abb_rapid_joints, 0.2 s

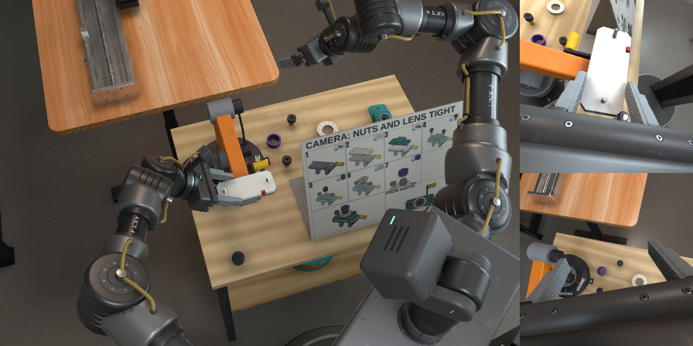R joints 113 66 -92 116 -84 -19 -30, 565 -458 356, 63 -14 -76, -21 -98 0, 110. L joints 98 1 -117 70 -23 51 -118, 514 -117 226, -43 -61 -66, -82 58 0, 55. Torso joints 730. Base. Camera 125 286 1308, 29 -39 -87, -79 -61 0
T_ROB_R: MoveAbsJ [112.6,66.1,-91.6,116.3,-83.6,-18.8,-30.3], vmax, fine, tool0;
T_ROB_R: g_MoveTo 110.0;
T_ROB_L: MoveAbsJ [98.5,0.8,-117.3,70.1,-23.5,50.8,-118.3], vmax, fine, tool0;
T_ROB_L: g_MoveTo 54.7;
Set_torso [730.0];
Set_base [0.0,0.0,0.0];

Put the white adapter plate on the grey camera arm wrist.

T_ROB_R: MoveAbsJ [112.6,66.0,-91.6,116.2,-83.5,-18.8,-30.4], vmax, fine, tool0;
T_ROB_L: MoveAbsJ [98.4,0.8,-117.4,70.1,-23.5,50.8,-118.4], vmax, fine, tool0;
T_ROB_L: g_MoveTo 44.8;
